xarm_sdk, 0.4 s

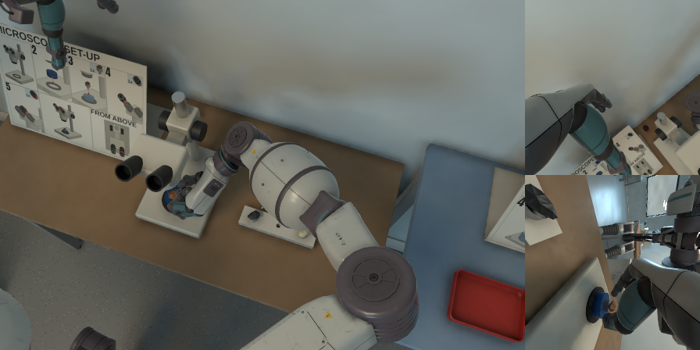R 586 30 74, -11 74 -66, -99 -17 -2, 24, tips 21 27 153, 22 89 155, 9 54 92. L 667 193 497, 0 0 -100, -100 0 0, 119, tips 21 14 152, 30 -130 154, 6 -130 154. Base. Camera 346 -333 1107, 35 18 -92, 48 -88 1
right.set_servo_cartesian([585.7, 30.0, 74.1, -178.3, 48.7, -79.1])
right.set_gripper_position(171)
right.move_thumb(21.2, 27.3, 153.1)
right.move_index(22.3, 89.3, 154.5)
right.move_middle(8.8, 53.9, 91.5)
left.set_servo_cartesian([666.8, 192.8, 496.5, 179.9, 0.0, -90.0])
left.set_gripper_position(850)
left.move_thumb(21.5, 13.6, 151.9)
left.move_index(29.9, -129.6, 153.6)
left.move_middle(5.8, -130.1, 154.5)
base.move(0.0, 0.0, 0.0)

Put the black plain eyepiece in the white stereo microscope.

right.set_servo_cartesian([611.3, -25.8, 94.8, -179.6, 44.8, -82.3])
right.set_gripper_position(226)
right.move_thumb(21.1, 20.6, 153.1)
right.move_index(20.8, 94.6, 154.5)
right.move_middle(8.8, 54.7, 92.4)
left.set_servo_cartesian([666.4, 192.6, 496.8, 180.0, 0.0, -90.0])
base.move(0.0, 0.1, 0.0)
